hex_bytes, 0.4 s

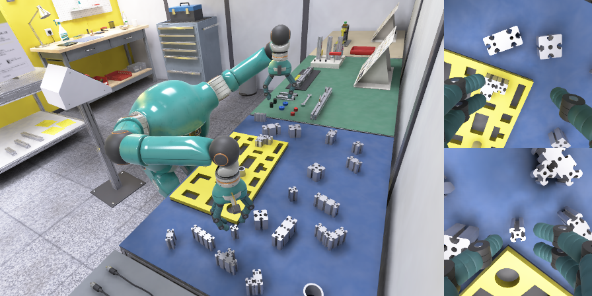R -29 574 508, 1 100 0, -97 1 -25, 31, tips 0 -25 146, 12 24 146, -12 24 147. L 193 445 1046, -1 100 0, 98 1 -22, 67, tips 0 43 145, 12 -41 147, -12 -41 147. Base. Camera 655, -6 55 84, 99 11 0

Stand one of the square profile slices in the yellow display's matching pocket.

7C77FF8748027FC7A9C0680080080080080080080080080080080080080080080077C800800800800800800800800800800800800
